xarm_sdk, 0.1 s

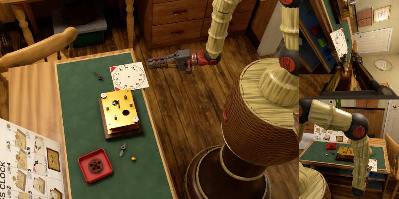R 506 -276 71, 98 1 -20, 20 -13 97, 15. Base. Camera 557 718 1220, -3 -57 -82, -100 1 3
arm.set_servo_cartesian([505.5, -275.8, 70.8, 101.7, -7.4, 89.3])
arm.set_gripper_position(97)
base.move(0.0, 0.0, 0.0)

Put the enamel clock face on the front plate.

arm.set_servo_cartesian([500.9, -280.5, 34.2, 93.6, -2.8, 99.3])
base.move(0.0, -0.1, 0.0)
